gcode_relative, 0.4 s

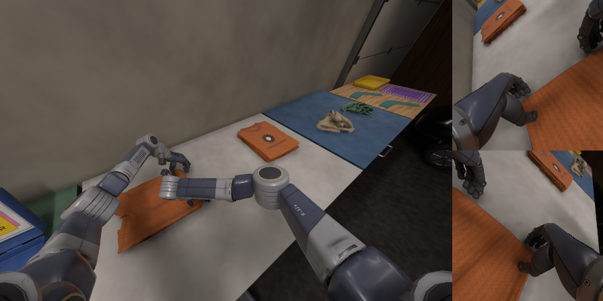R 473 132 826, -4 14 -99, 70 -70 -12, 45, tips 15 16 125, 21 77 125, 4 77 125, -12 78 122, -28 80 109. L 631 242 826, -13 7 -99, -53 84 13, 45, tips 15 -17 124, 21 -77 126, 4 -77 125, -12 -78 121, -27 -79 109. Base. Head 0 42. Camera 118 2 1450, 74 0 -67, 0 -100 0

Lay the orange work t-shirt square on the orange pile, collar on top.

T1 G91 G1 X0.0 Y0.9 Z-1.3 A0.0 B0.0 C0.0 S45.3
T2 G91 G1 X-0.9 Y1.2 Z-6.5 A0.0 B0.0 C0.0 S44.3
